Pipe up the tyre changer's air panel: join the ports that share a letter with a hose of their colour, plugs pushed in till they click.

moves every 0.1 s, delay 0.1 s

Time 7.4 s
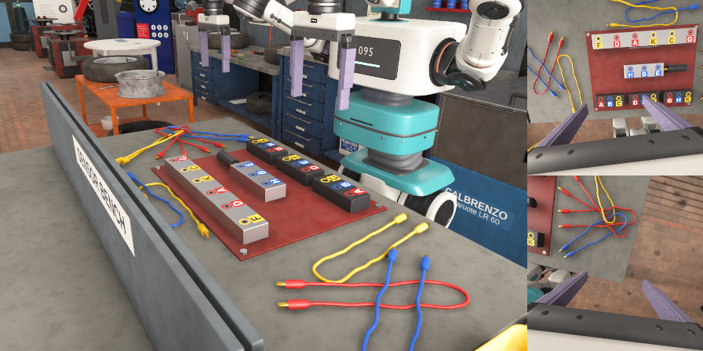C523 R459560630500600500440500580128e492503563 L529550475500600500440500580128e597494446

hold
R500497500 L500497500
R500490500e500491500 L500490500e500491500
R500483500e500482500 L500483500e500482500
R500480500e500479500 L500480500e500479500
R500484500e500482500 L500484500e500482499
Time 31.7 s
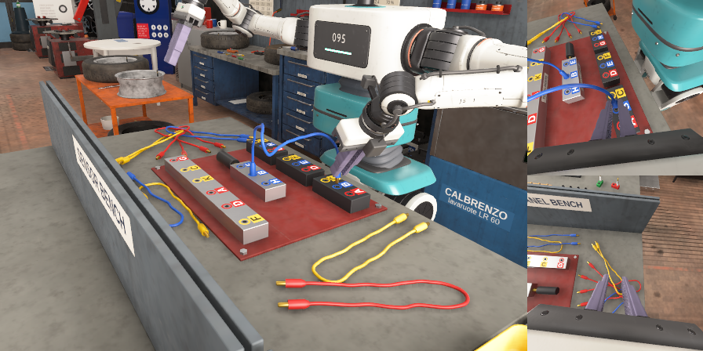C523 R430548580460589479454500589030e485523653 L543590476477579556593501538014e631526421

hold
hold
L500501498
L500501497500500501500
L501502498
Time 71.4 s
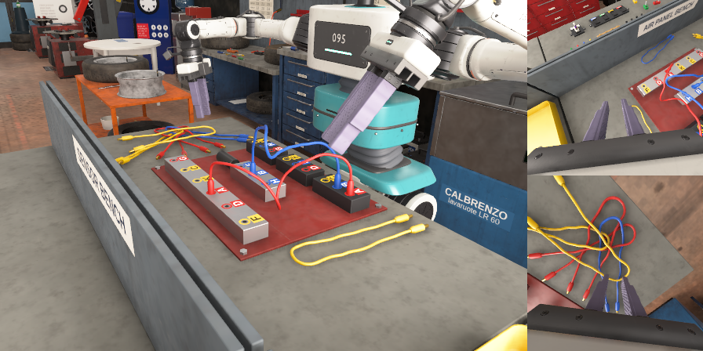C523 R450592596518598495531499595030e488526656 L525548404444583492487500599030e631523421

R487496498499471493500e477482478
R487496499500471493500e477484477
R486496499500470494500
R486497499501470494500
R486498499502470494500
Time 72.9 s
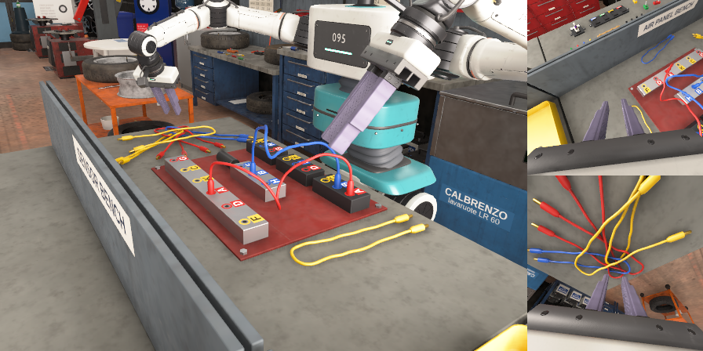C523 R425589594510584554402500518030e462513616 L525548404444583492487500599030e631523421

R480501499507471500500
R480501498506471501500e500495497
R479501497506470501500e501494500
R479501496506470502500e502496504
R480503496506471503500e502503509
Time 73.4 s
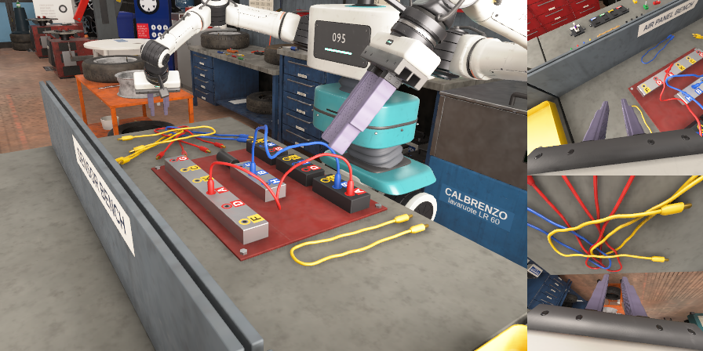C523 R414589593479577561405500468030e462512614 L525548404444583492487500599030e631523421

R480503495506471504500e503508515
R480503494505471504500e505512522
R480504493505470504500e507516526
R480504493504470505500e510517530
R481505492503471506500e513520533
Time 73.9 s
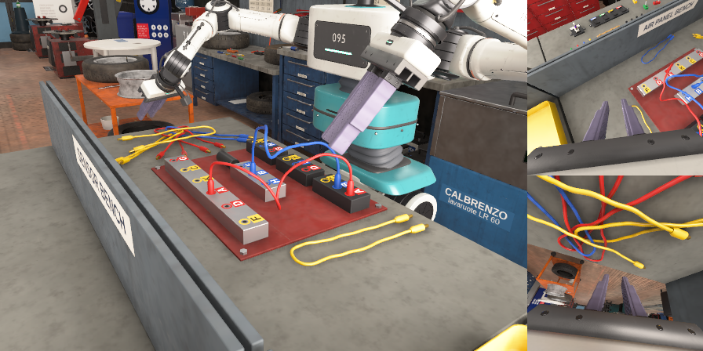C523 R402592590440567543442500419030e466518627 L525549404444583492487500599030e631523421

R482505492503471507500
R482506492502470507500
R483506490501470507500e522515534
R485507491501471507500
R487507491500472507500
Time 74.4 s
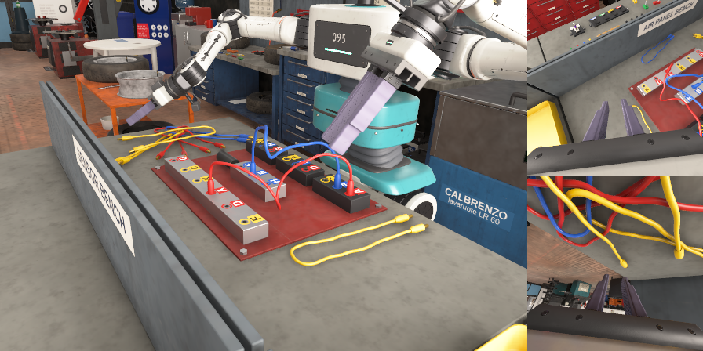C523 R394595585419558510488500401030e474525641 L526549404444583492487500599030e631523421

R490506492499475506500
R493506494499480505500
R495505496499486503500
R497503497500492502500
R499501499500496501500
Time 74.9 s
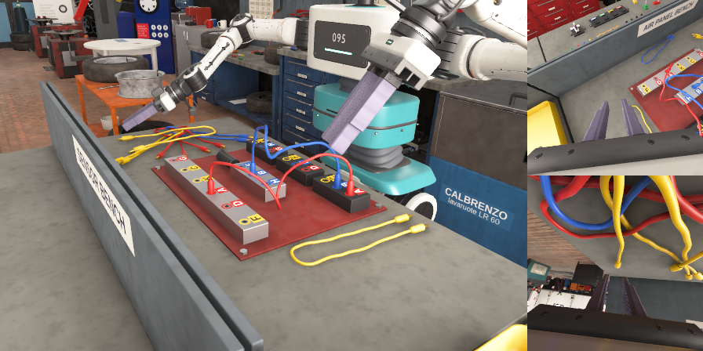C523 R390598582417550477526500403030e483529652 L525548404444583492487500599030e631523421

hold
hold
hold
R500505499
R500511499
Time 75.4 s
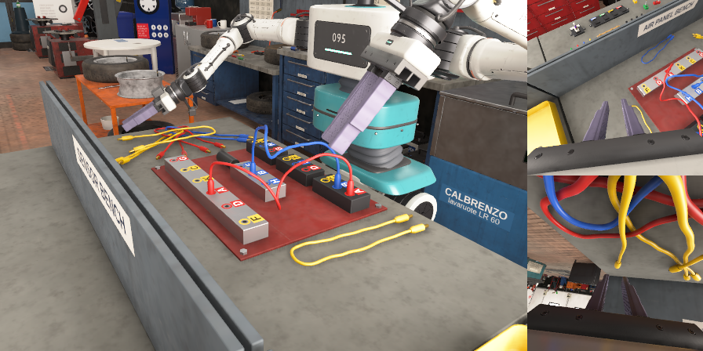C523 R390598581417550476527500404030e484529652 L525548404444583492487500599030e631523421

R500517499
R501520499
R501516500
R500510500
R500505500
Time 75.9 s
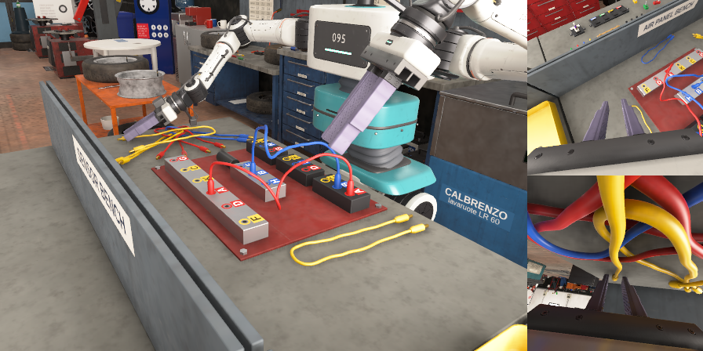C523 R390607581417550476527500404030e480530649 L525548404444583492487500599030e631523421

hold
hold
R500501500500500500470
hold
hold
hold
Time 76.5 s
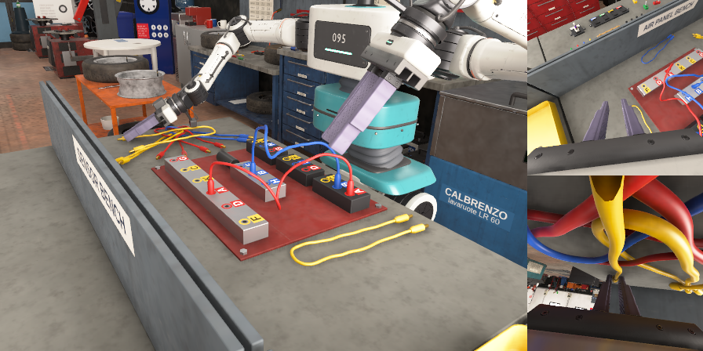C523 R390607581416550476527500404013e480531649 L526548404444583492487500599030e631523421

hold
hold
R501484499501501497500
R503466496501502494500
R506460490502504490500
R511464485504505485500
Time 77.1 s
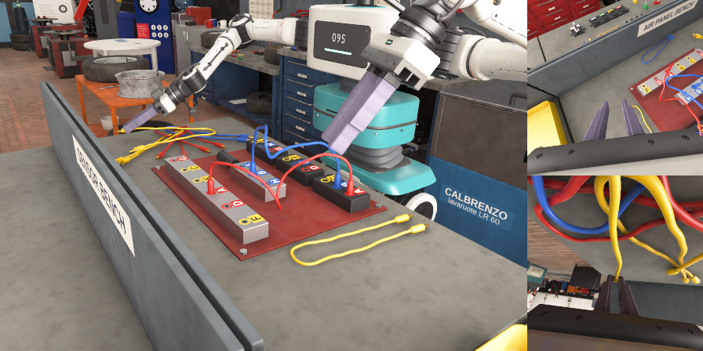C523 R391595579420557480524499403013e482528651 L526548404444583492487500599030e631523421

R516468477504506481500
R523471468504507479500
R528475461504508478500
R531480457504508477500
R532485453503508476500
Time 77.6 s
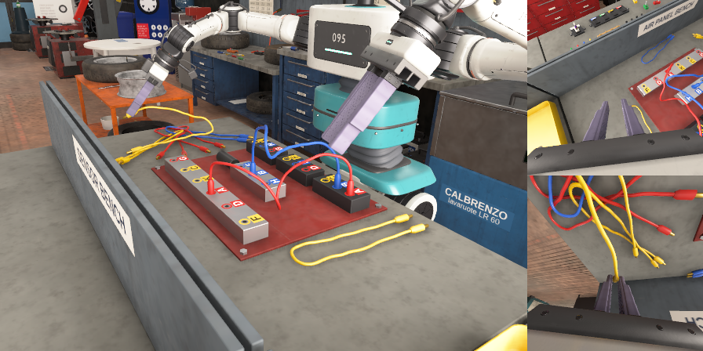C523 R402581564443582492512499401013e473519640 L525548404444583492487500599030e631523421

R534490451502508476500
R535493451501508477500e482483443
R536497451500508477500e487488445
R536499450499508477500e490497445
R536502450498508477500e493503446
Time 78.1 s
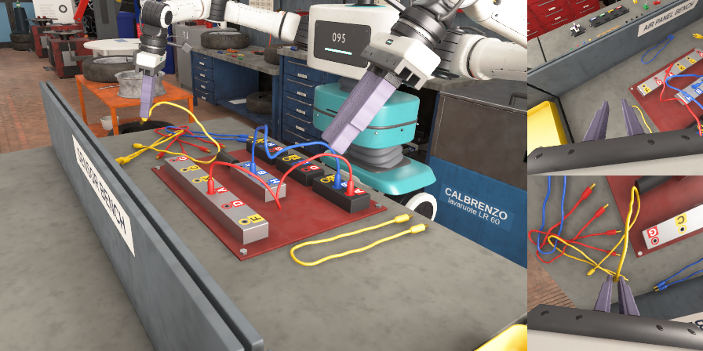C523 R423577535488599501496500400013e461509603 L525548404444583492487500599030e631523421

R536504450498508478500e497508450
R536507450497508478500e499513450
R536511451496508478500e501519453
R536514452495508478500e504522458
R532518459496508480500
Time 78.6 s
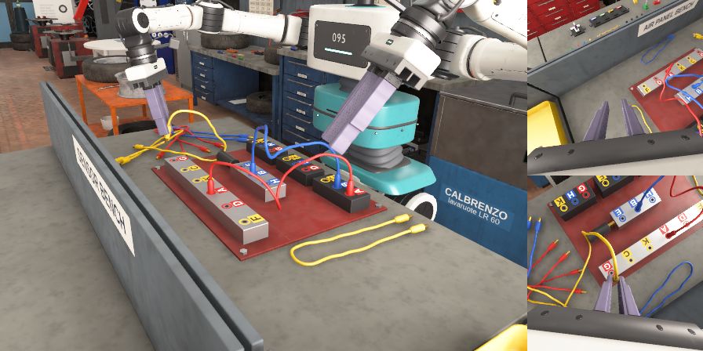C523 R443582507530595494481500402013e461517576 L525548404444583492487500599030e631523421

R524520471497506486500
R515519484498503492500
R507513494
R502508499
hold
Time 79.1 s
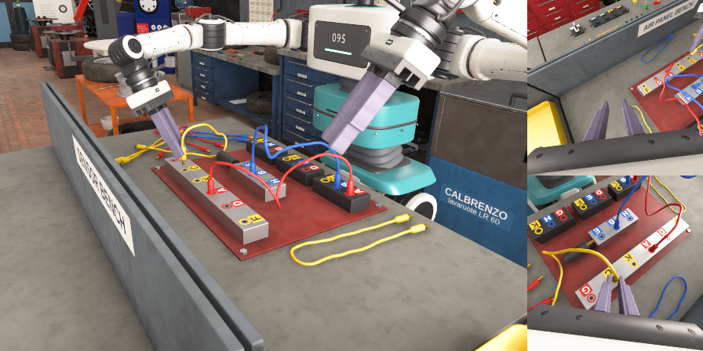C523 R451590499543590490476500403013e462525569 L525548404444583492487500599030e631523421

R500501500
hold
hold
hold
hold
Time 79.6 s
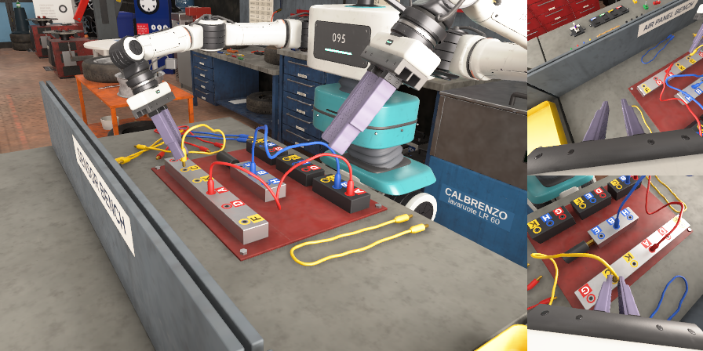C523 R451590499542590490476500403013e462525569 L525548404444583492487500599030e631523421

R501502501
R501505501500500499500
R500508501
R500509500
R500510500
R500511500
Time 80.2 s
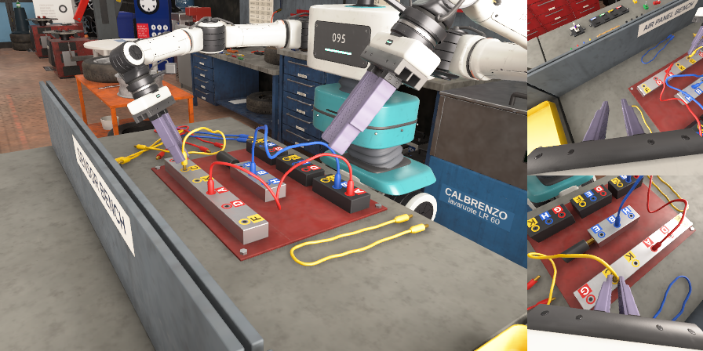C523 R451594499543590489476500403013e462528569 L525548404444583492487500599030e631523421

R500515501
R501520502502500501500
R501521503
R501524503503500501500
R501521503503500501500
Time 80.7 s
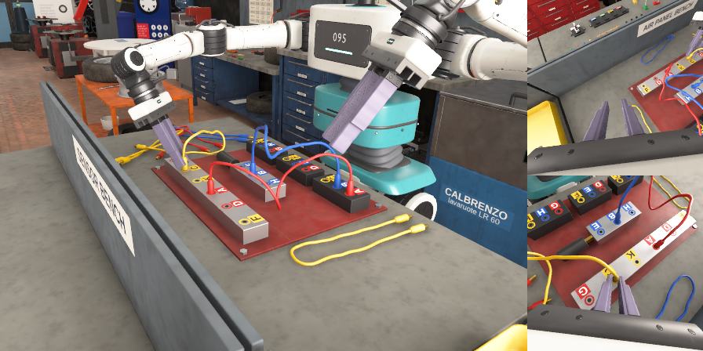C523 R451597499543590489475500403013e462530569 L526548404444582492487500599030e631523421

R501519503
R501509502502500500500e500499501
R500500500500500500500
R500498500
R500497500
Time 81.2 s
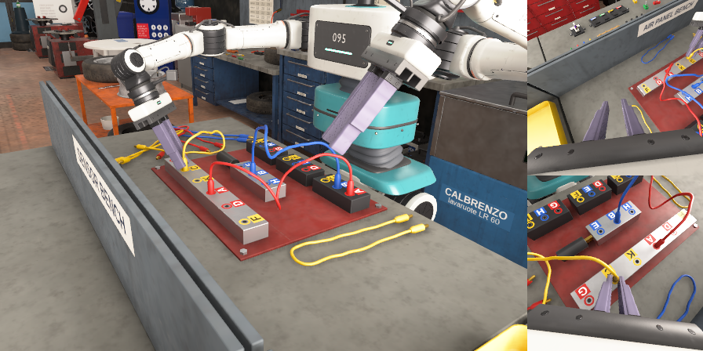C523 R451597499543590489475500403013e462529570 L525549404444583492487500599030e631523421

hold
hold
R500497500500500500511
hold
hold
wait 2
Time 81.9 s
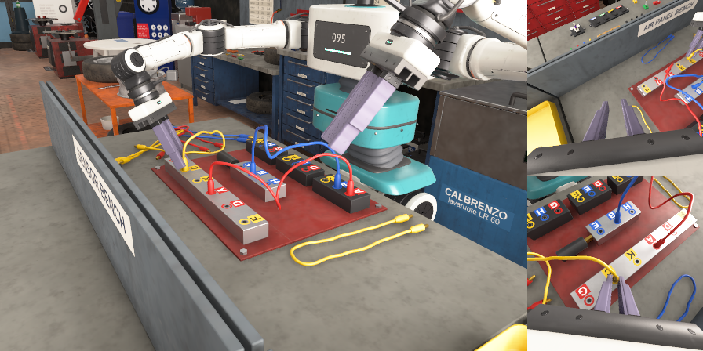C523 R451596499543590489475500403023e462528570 L525548404444583492487500599030e631523421

hold
R500501501
R498495501
R495487501
R491475502
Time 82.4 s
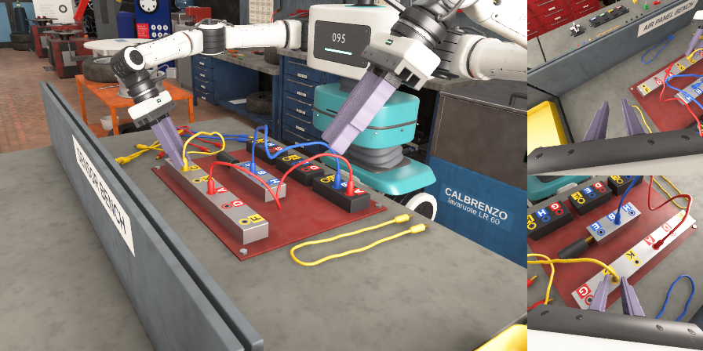C523 R451595499543590489475500403024e462528569 L525548404444583492487500599030e631523421

R486467506501500503500
R477471518503503512500e495474519
R470482533506505520500e493470540
R466492545507506525500e493473549
R465499550509507527500e497477548
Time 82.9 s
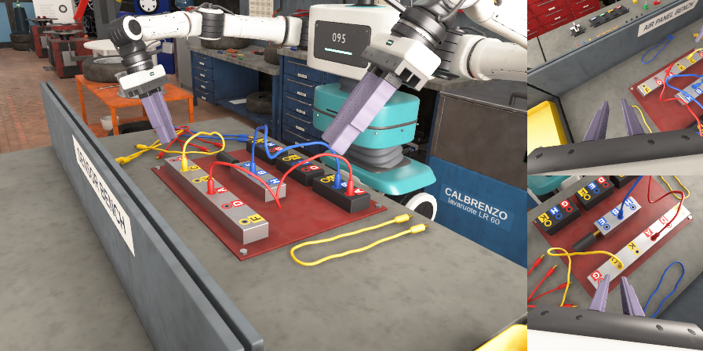C523 R439581510522597493470500405024e460514583 L525549404444583492487500599030e631523421

R466502552510507527500e500482542
R466504552511506526500e503485535
R466507552512506526500e503490527
R467510552512507526500e503494522
R470514550513507526500
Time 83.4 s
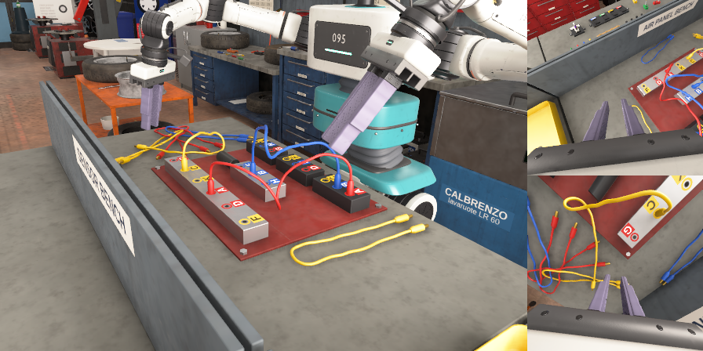C523 R420583538472595513458500409024e461507602 L525548404444583492487500599030e631523421

R472517546513506524500
R477518536511505520500
R484518527509505516500
R490514516507503511500e496515493
R495509508505502507500e497513497
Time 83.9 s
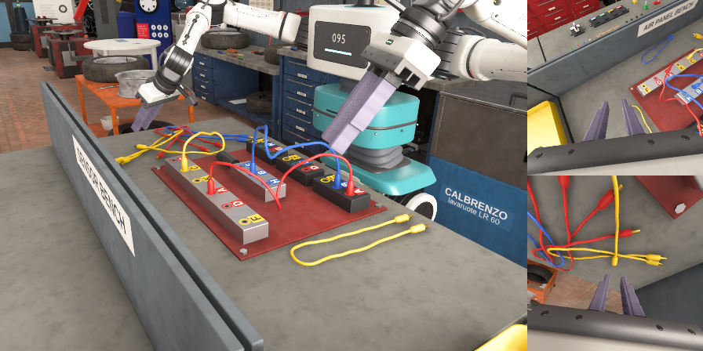C523 R408593559442574534449500414024e460512602 L525548404444583492487500599030e631523421

R498504504e498509498
R499501501e500501501
hold
hold
hold
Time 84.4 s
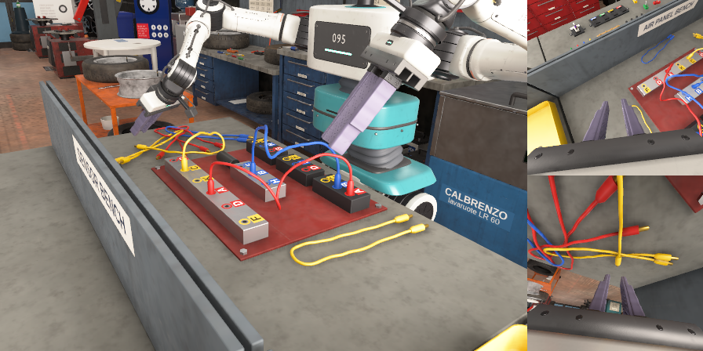C523 R407594560439570537448500415024e460514602 L525548404444583492487500599030e631523421

R503506498500499501491
R505513496501498501500
R505520496501497501500
R503522496500497501500e498514498
R502519498e498517499
